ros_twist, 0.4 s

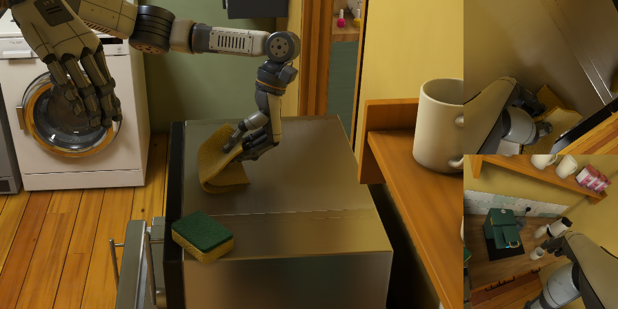R 436 43 327, 0 0 -100, 100 0 0, 96, tips 15 -12 123, 21 106 124, 4 106 125, -13 107 122, -28 104 102. L 371 399 58, -46 -71 -54, -49 -31 81, 4, tips 16 -34 125, 21 -53 126, 4 -52 126, -13 -47 122, -27 -49 109. Camera 1088 -380 700, -58 63 -52, 74 67 -2

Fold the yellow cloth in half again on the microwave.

right_twist: {linear: {x: 0.000, y: 0.000, z: 0.000}, angular: {x: 0.00, y: 0.00, z: 0.00}}
right_gripper: {position: 0.096}
right_thumb: {thumb_x: 0.000, thumb_y: 0.000, thumb_z: 0.000}
right_index: {index_x: 0.000, index_y: 0.000, index_z: 0.000}
right_middle: {middle_x: 0.000, middle_y: 0.000, middle_z: 0.000}
right_ring: {ring_x: 0.000, ring_y: 0.000, ring_z: 0.000}
right_little: {little_x: 0.000, little_y: 0.000, little_z: 0.000}
left_twist: {linear: {x: 0.000, y: 0.004, z: -0.009}, angular: {x: 0.00, y: 0.00, z: 0.00}}
left_gripper: {position: 0.000}
left_thumb: {thumb_x: 0.000, thumb_y: 0.000, thumb_z: 0.000}
left_index: {index_x: 0.000, index_y: 0.000, index_z: 0.000}
left_middle: {middle_x: 0.000, middle_y: 0.000, middle_z: 0.000}
left_ring: {ring_x: 0.000, ring_y: 0.000, ring_z: 0.000}
left_little: {little_x: 0.000, little_y: 0.000, little_z: 0.000}
